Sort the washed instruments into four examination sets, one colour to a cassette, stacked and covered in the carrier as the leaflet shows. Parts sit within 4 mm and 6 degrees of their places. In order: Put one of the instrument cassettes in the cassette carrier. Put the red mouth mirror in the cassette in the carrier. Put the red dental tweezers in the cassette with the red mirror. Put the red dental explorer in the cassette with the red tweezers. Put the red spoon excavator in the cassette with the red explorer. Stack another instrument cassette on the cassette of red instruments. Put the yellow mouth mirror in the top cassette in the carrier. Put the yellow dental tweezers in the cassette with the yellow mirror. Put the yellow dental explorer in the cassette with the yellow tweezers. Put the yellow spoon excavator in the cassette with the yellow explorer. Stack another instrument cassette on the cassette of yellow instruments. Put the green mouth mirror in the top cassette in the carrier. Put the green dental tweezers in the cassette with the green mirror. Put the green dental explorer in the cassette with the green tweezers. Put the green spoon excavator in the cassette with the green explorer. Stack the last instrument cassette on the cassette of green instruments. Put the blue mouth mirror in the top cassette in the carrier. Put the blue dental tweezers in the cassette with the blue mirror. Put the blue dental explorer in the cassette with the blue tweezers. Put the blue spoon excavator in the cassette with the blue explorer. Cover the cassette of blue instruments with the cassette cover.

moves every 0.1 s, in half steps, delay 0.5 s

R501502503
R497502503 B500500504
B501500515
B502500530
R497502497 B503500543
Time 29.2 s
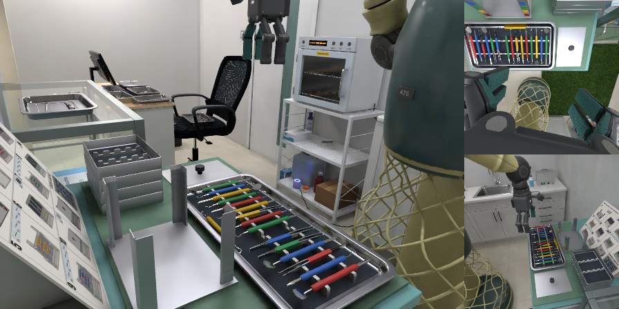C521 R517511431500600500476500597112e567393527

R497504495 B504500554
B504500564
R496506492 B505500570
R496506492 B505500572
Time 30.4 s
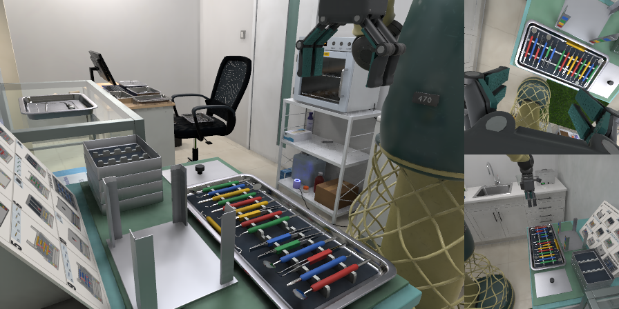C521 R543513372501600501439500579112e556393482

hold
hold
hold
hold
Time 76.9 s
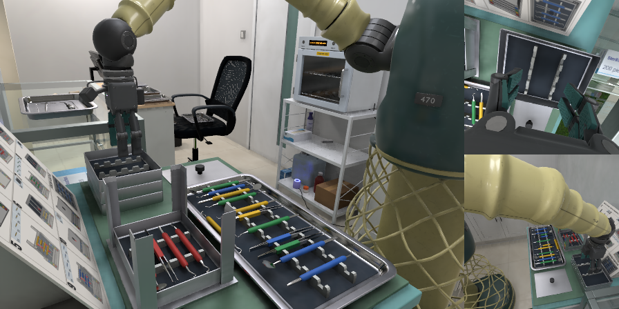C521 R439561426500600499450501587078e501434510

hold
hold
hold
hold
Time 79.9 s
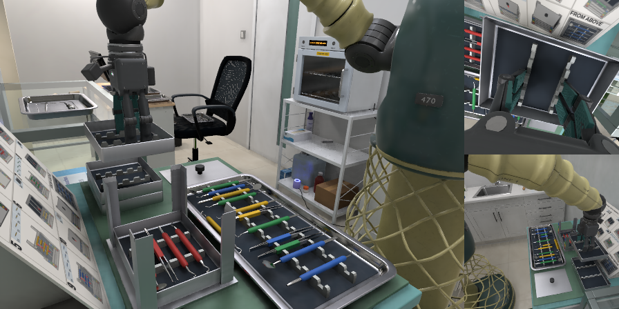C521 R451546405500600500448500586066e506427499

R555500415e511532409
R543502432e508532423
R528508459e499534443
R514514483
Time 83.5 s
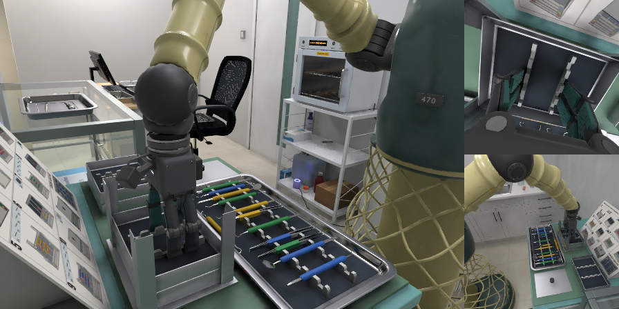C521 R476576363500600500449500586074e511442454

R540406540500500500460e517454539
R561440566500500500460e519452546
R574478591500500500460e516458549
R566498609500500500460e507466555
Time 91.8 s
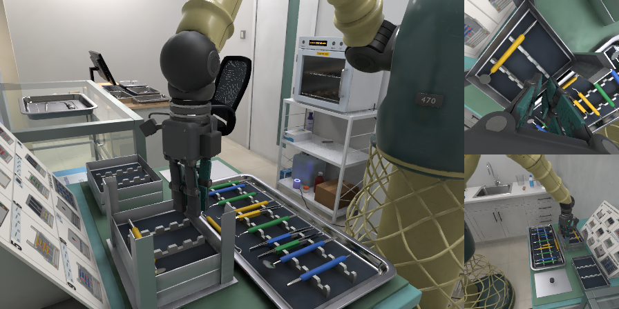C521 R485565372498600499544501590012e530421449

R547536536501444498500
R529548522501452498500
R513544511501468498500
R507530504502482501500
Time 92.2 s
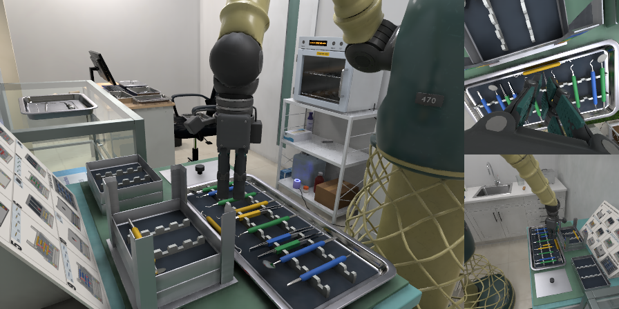C521 R503566386499600499497501600012e531413460

R504516501
R504510501
hold
hold
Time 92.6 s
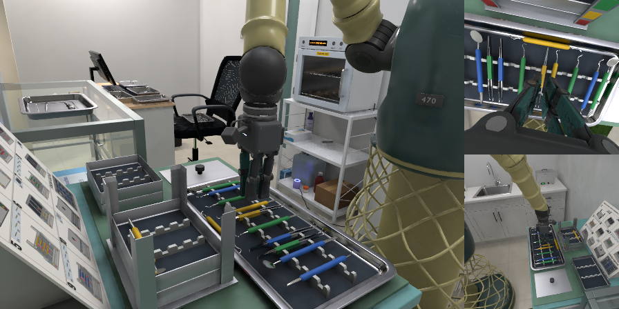C521 R513572394499600499456500590012e528414464

hold
hold
hold
hold
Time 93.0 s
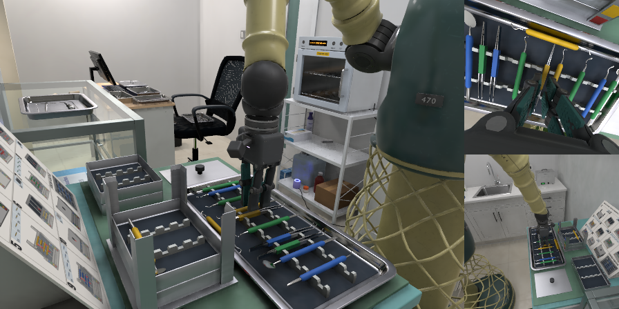C521 R514577394499600500448499586012e527417461

hold
hold
R504514501498500499500
R504526501
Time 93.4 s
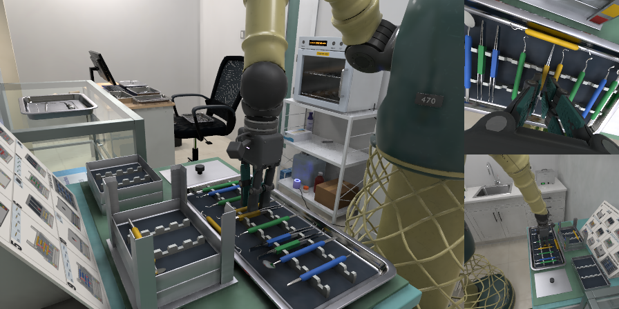C521 R513577394499600500449499586012e527417461

R503528503
R502520501
hold
R502502501500500500494
hold
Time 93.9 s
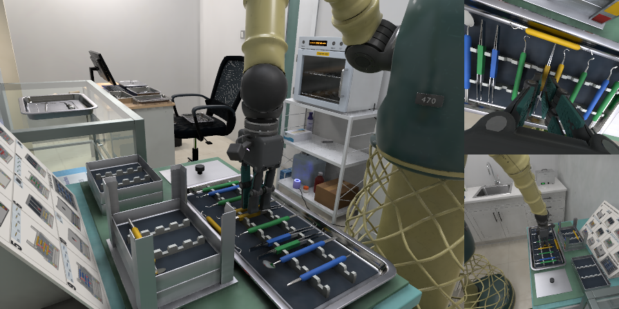C521 R514579394499600499449500586012e527417460

R501502503
hold
R501498503
R502486501
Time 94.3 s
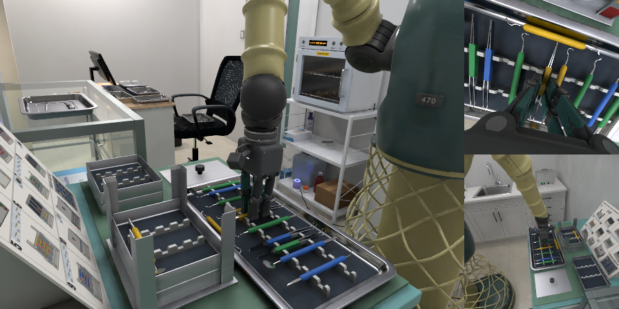C521 R514582394499600499449500586012e526420457

R502468501500502500500e483504520
R504444501500516500500e495488528
R502424501500534500500e512474529
R494408494500550500500e523466526
R485404487500560500500e528466517
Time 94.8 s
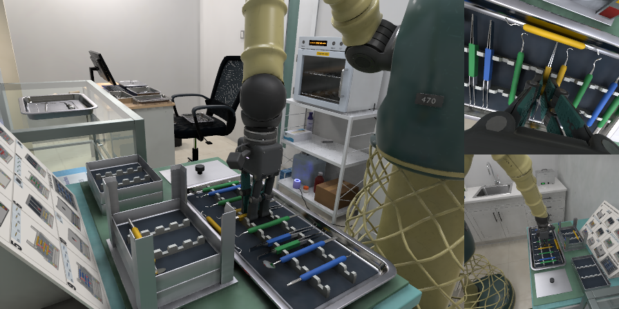C521 R514582394499600499449500586009e526420458

R474416477500564500500e523480501
R460432466500564500500
R445450455500564500500
R433464447500566500500
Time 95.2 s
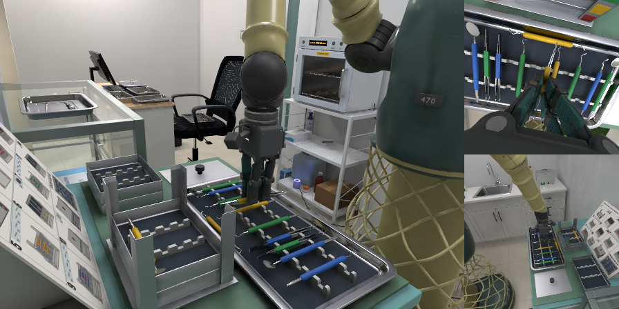C521 R513571394499600499460500592009e529413464

R422480437500566500500e485546428
R413496430500564500500e475562416
R411508429499564502500e475572408
R417518433499564502500
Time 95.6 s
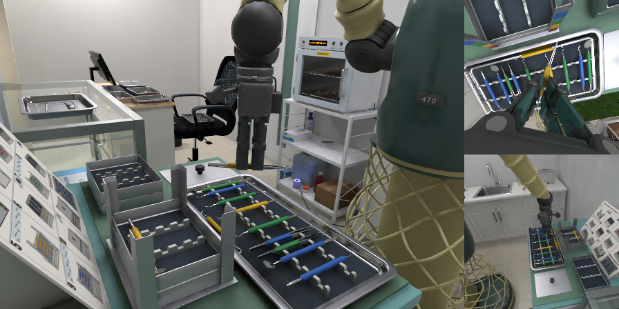C521 R508552389499600499506501600009e538403468

R431536442499556502500
R442558452499546502500
R458580468497528501500
R475588481e455592450
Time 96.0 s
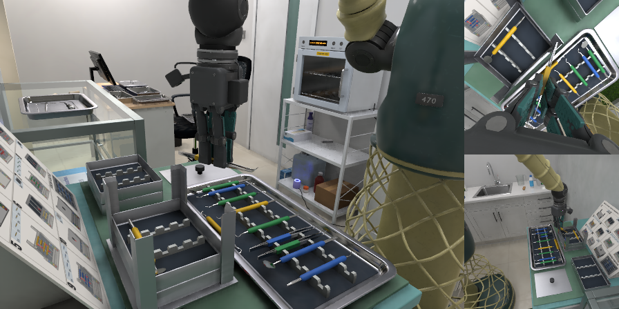C521 R491546376499600500553500585009e540408457

R489570496e463574465
R499544502e474554475
R503522503e483540482
R503510503e486534485
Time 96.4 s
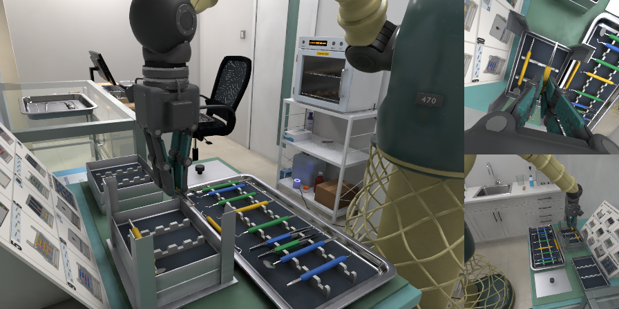C521 R475553362500600500584500555009e537422440

R501504503e485532487
R501502503e485530487
Re487530487
hold
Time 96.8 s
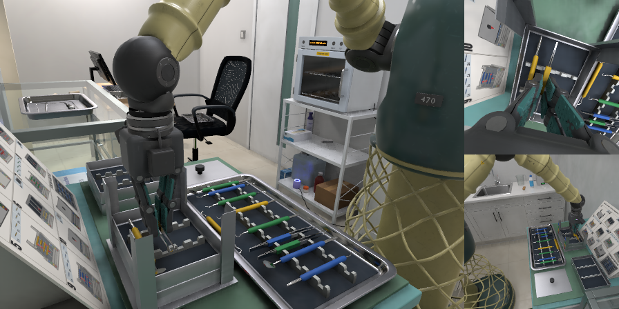C521 R471568359500600500586500551009e532432435

hold
hold
hold
R502512501
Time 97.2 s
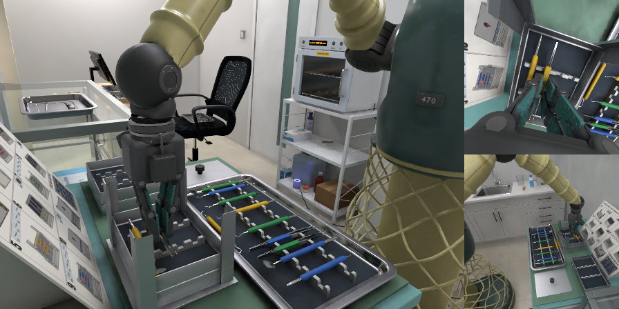C521 R471569359499600499586501551009e531432434

R500524500
R499526502
R501518503
R503508503
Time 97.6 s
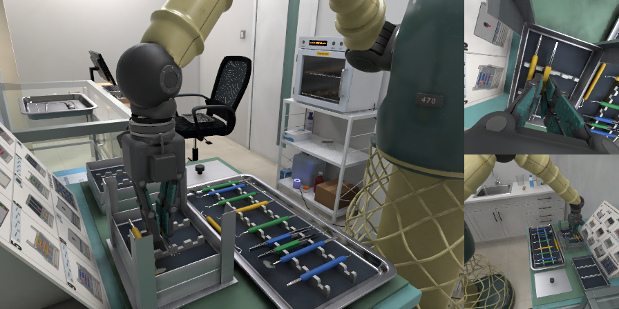C521 R471569360499600499586501551009e532432434

R502502501500500500503
hold
R502498501
R503482503
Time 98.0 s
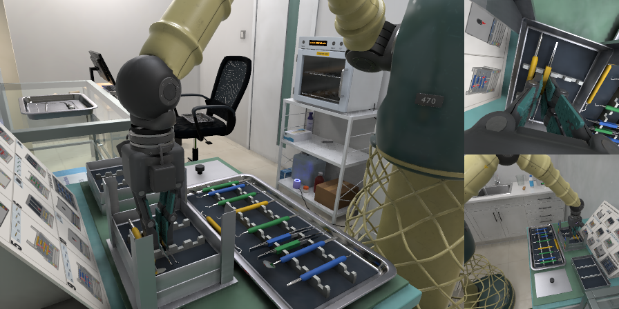C521 R471574359499600499586501551009e531435433

R505468504500498500500
R516458516500486500500
R532460531500472500500e491482527
R547472549500456500500e488476538
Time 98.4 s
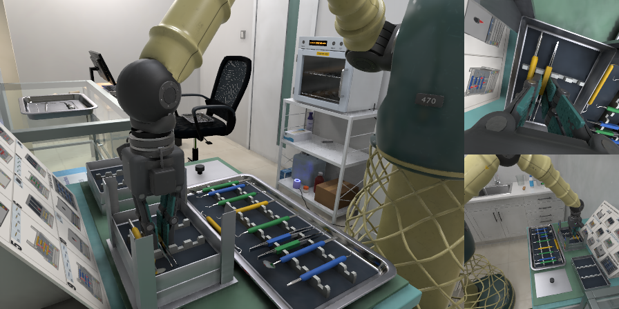C521 R471575359499600500586501551012e530436433

R562490562500442500500e484480543
R567500566502436501500e481482544
R567500566502436501500e480486544
R566500568500436500500e479488546
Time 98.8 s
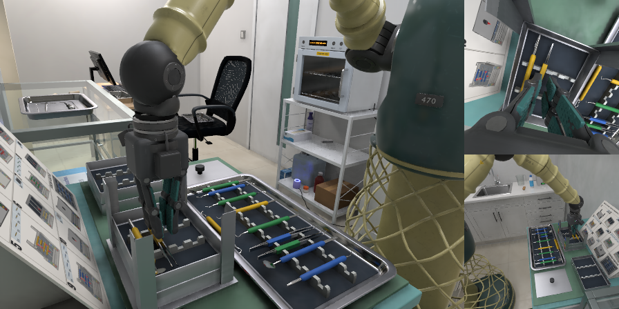C521 R473567362499600500582501558012e532431435

R568500568500436500500e479492546
R569500566502436501500
R567502566503436499500
R561510560503436499500
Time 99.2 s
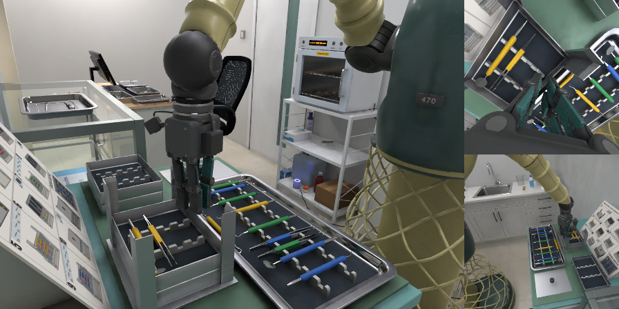C521 R486565374498600499550501587012e532420448

R551520550500438500500e464520528
R536536537500444500500
R522548524501452498500
R511542510503468499500
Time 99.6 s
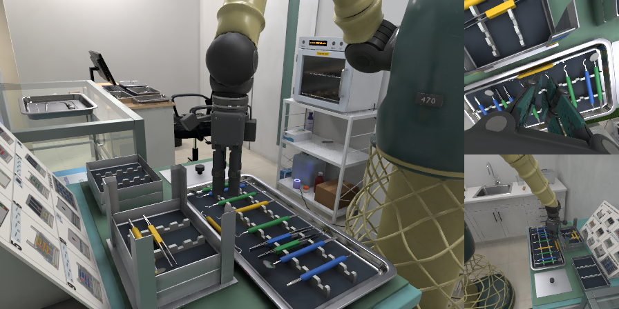C521 R500565389498600499503501600012e532413460

R505528504500482500500
R504516501
R504508501
R502504501
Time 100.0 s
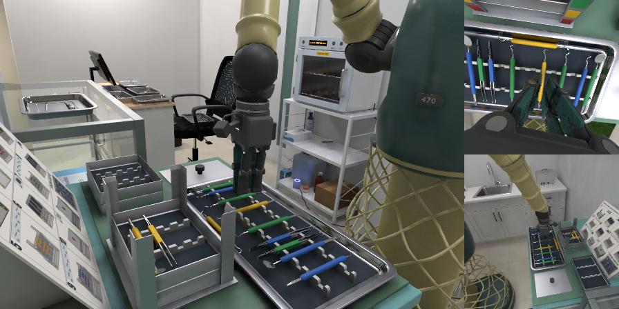C521 R510571399498600499460501591012e529412467

hold
hold
hold
hold
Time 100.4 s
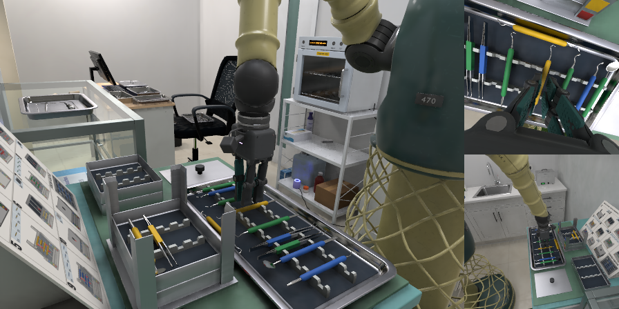C521 R510577399499600499449500586012e525416466

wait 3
R502514501502500501500
R504526501
R504528501
R501520503
hold
